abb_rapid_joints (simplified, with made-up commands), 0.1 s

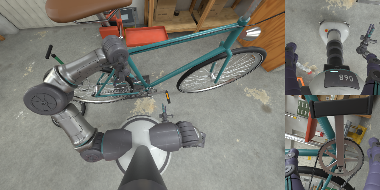R joints -16 42 124 96 80 -73 -69, 239 -209 742, 99 -10 9, 5 -36 -93, 83, tips 0 -50 96, 8 49 97, -8 49 97. L joints 141 19 79 88 138 98 -22, 268 43 1130, 0 0 -100, 0 -100 0, 83, tips 0 50 96, 8 -49 97, -8 -49 97. Torso joints 288. Camera 38 -7 1503, 39 -5 -92, -12 -99 0
T_ROB_R: MoveAbsJ [-15.6,41.6,124.2,95.9,79.6,-73.4,-69.3], v10, fine, tool0;
T_ROB_R: g_MoveTo 83.2;
T_ROB_R: Set_thumb [0.0,-49.9,96.1];
T_ROB_R: Set_index [7.6,49.4,96.6];
T_ROB_R: Set_middle [-7.6,49.3,96.6];
T_ROB_L: MoveAbsJ [141.1,18.6,78.8,88.0,137.8,98.5,-21.8], v10, fine, tool0;
T_ROB_L: g_MoveTo 83.2;
T_ROB_L: Set_thumb [0.0,50.0,96.0];
T_ROB_L: Set_index [7.6,-49.3,96.7];
T_ROB_L: Set_middle [-7.6,-49.3,96.7];
Set_torso [288.4];

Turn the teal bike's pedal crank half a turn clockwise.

T_ROB_R: MoveAbsJ [-20.7,45.5,127.9,98.4,82.9,-76.4,-67.1], v300, fine, tool0;
T_ROB_R: Set_thumb [0.0,-49.8,96.1];
T_ROB_R: Set_index [7.6,49.4,96.4];
T_ROB_R: Set_middle [-7.6,50.1,96.8];
